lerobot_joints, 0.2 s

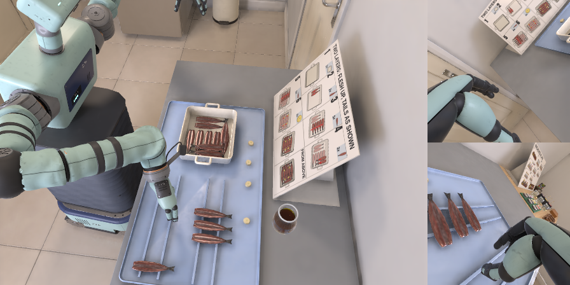R joints 131 81 -119 113 -139 102 -93, 550 -356 67, 4 -4 -100, 47 -88 5, 17, tips 12 19 105, 13 60 106, 5 36 62. L joints 90 112 -39 126 131 -97 75, 434 322 225, 0 0 -100, -100 0 0, 81, tips 13 10 103, 18 -89 104, 3 -90 105. Torso joints 140. Base. Camera 725 -654 827, -12 58 -81, 98 20 0
{"right_j1.pos": 131.3, "right_j2.pos": 80.6, "right_j3.pos": -118.7, "right_j4.pos": 112.5, "right_j5.pos": -139.4, "right_j6.pos": 102.1, "right_j7.pos": -93.2, "right_grip.pos": 21, "right_thumb_x.pos": 12.3, "right_thumb_y.pos": 18.8, "right_thumb_z.pos": 104.7, "right_index_x.pos": 13.0, "right_index_y.pos": 60.1, "right_index_z.pos": 105.9, "right_middle_x.pos": 5.3, "right_middle_y.pos": 36.3, "right_middle_z.pos": 61.9, "left_j1.pos": 90.5, "left_j2.pos": 112.3, "left_j3.pos": -38.5, "left_j4.pos": 125.7, "left_j5.pos": 130.6, "left_j6.pos": -96.9, "left_j7.pos": 74.7, "left_grip.pos": 100, "left_thumb_x.pos": 12.8, "left_thumb_y.pos": 10.3, "left_thumb_z.pos": 103.3, "left_index_x.pos": 17.8, "left_index_y.pos": -89.1, "left_index_z.pos": 104.2, "left_middle_x.pos": 3.4, "left_middle_y.pos": -89.6, "left_middle_z.pos": 105.2, "t1.pos": 140.0, "forward.pos": 0.0, "left.pos": 0.0, "turn_left.pos": 0.0}

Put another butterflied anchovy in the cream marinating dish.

{"right_j1.pos": 131.3, "right_j2.pos": 84.5, "right_j3.pos": -120.5, "right_j4.pos": 109.3, "right_j5.pos": -138.9, "right_j6.pos": 104.7, "right_j7.pos": -94.0, "right_grip.pos": 21, "right_thumb_x.pos": 12.4, "right_thumb_y.pos": 18.4, "right_thumb_z.pos": 104.0, "right_index_x.pos": 12.9, "right_index_y.pos": 59.8, "right_index_z.pos": 105.9, "right_middle_x.pos": 5.3, "right_middle_y.pos": 36.4, "right_middle_z.pos": 62.1, "left_j1.pos": 90.5, "left_j2.pos": 112.2, "left_j3.pos": -38.5, "left_j4.pos": 125.7, "left_j5.pos": 130.6, "left_j6.pos": -97.0, "left_j7.pos": 74.8, "left_grip.pos": 100, "left_thumb_x.pos": 12.8, "left_thumb_y.pos": 10.3, "left_thumb_z.pos": 103.3, "left_index_x.pos": 17.8, "left_index_y.pos": -89.1, "left_index_z.pos": 104.2, "left_middle_x.pos": 3.4, "left_middle_y.pos": -89.6, "left_middle_z.pos": 105.2, "t1.pos": 140.0, "forward.pos": 0.0, "left.pos": 0.2, "turn_left.pos": 0.0}
